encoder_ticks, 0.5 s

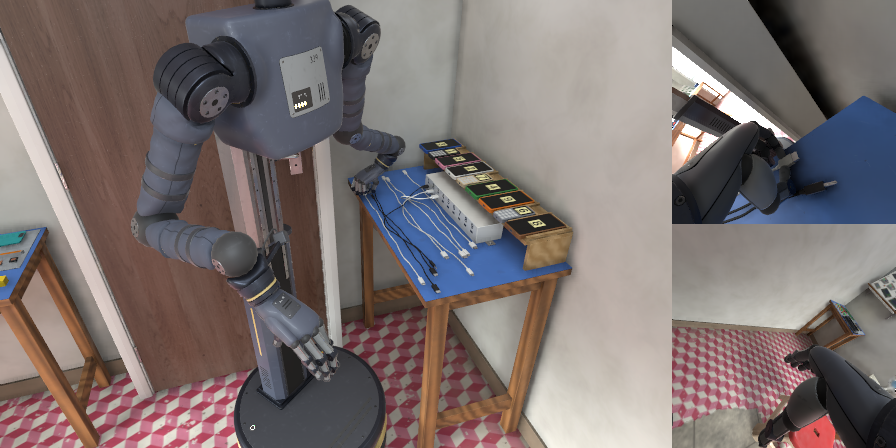R joints -28 13 17 131 29 -71 -14, 340 -300 209, 0 0 -100, 99 17 0, 96, tips 15 -12 123, 21 106 124, 4 106 125, -13 107 122, -28 104 102. L joints -23 16 75 51 8 -98 149, -127 522 -4, -4 -4 -100, 60 80 -6, 2, tips 17 -34 106, 19 -59 108, 6 -44 71, -10 -40 63, -21 -39 57. Torso joints 927. Base. Camera 752 -673 830, -55 64 -54, 78 62 -5
1734,2198,2241,3544,2373,1245,1890,96,15,-12,123,21,106,124,4,106,125,-13,107,122,-28,104,102,1789,2232,2901,2626,2135,936,3746,2,17,-34,106,19,-59,108,6,-44,71,-10,-40,63,-21,-39,57,927,0,0,2048

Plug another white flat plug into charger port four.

1733,2198,2241,3545,2372,1244,1891,96,15,-12,123,21,106,124,4,106,125,-13,107,122,-28,104,102,1789,2233,2900,2622,2135,938,3745,0,18,-41,103,20,-51,104,6,-44,64,-10,-41,58,-21,-41,52,927,0,0,2048
